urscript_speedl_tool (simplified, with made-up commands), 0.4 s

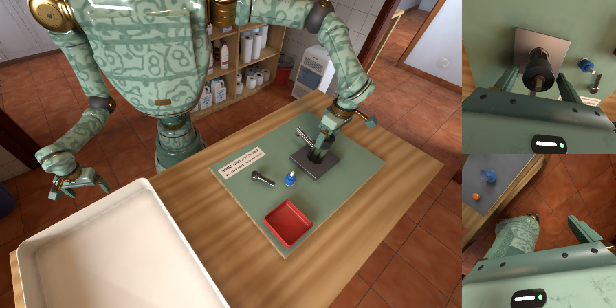R -509 718 386, 0 100 0, -99 0 -17, 110. L 343 529 498, 0 100 0, -80 0 -60, 76. Base. Camera 1505, 2 78 63, 100 -3 0

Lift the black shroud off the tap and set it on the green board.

right: speedl(in_tool([0.000, 0.000, 0.000, 0.00, 0.00, 0.00]), a=5)
right: rq_move(0)
left: speedl(in_tool([-0.001, 0.000, 0.004, 0.00, -0.01, 0.00]), a=5)
left: rq_move(172)
set_base([0.000, 0.000, 0.000])
